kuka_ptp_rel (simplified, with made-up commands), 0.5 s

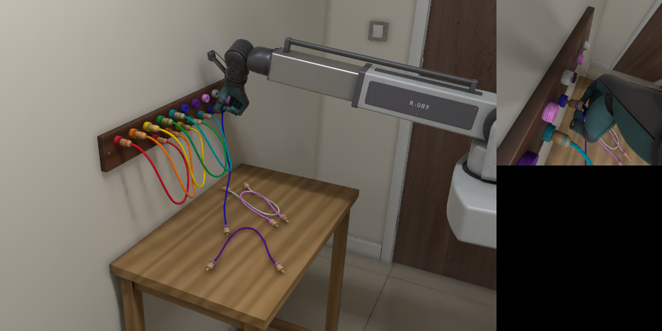R joints -1 97 214 -21 -80 110, 830 -43 268, 46 26 -85, -10 -93 -34, 0, tips 17 36 104, 19 56 104, 6 36 86, -9 32 78, -18 32 70. Torso joints 703. Base. Camera 149 1295 784, 36 -83 -42, -91 -40 1

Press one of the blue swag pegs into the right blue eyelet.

SET_thumb({thumb_x -0.3, thumb_y 3.7, thumb_z -1.8})
SET_index({index_x 0.3, index_y -2.5, index_z -1.7})
SET_middle({middle_x 0.1, middle_y -2.8, middle_z -5.5})
SET_ring({ring_x 0.1, ring_y 0.0, ring_z -2.3})
SET_little({little_x 0.4, little_y -1.5, little_z -4.4})
